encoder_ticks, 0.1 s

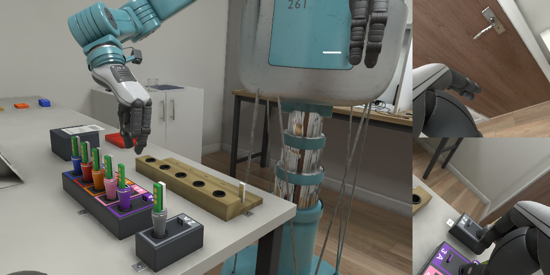R joints 45 44 -48 79 83 -60 -49, 510 -245 143, 0 -1 -100, 43 90 -1, 7, tips 15 31 124, 15 63 126, 7 44 68. L joints 72 31 -72 121 39 -98 77, 464 92 310, 0 0 -100, -100 0 0, 96, tips 15 12 123, 21 -106 124, 4 -106 125. Torso joints 361. Base. Camera 947 70 313, -89 -36 -28, -39 92 4
2558,2543,1507,2950,2992,1366,1490,7,15,31,124,15,63,126,7,44,68,2867,2405,1233,3422,2487,929,2920,96,15,12,123,21,-106,124,4,-106,125,361,0,0,2048

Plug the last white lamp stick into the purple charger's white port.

2523,2552,1484,3076,2921,1393,1613,8,15,31,125,15,63,125,7,44,73,2867,2405,1233,3421,2486,929,2920,96,15,12,123,21,-106,124,4,-106,125,361,0,0,2048
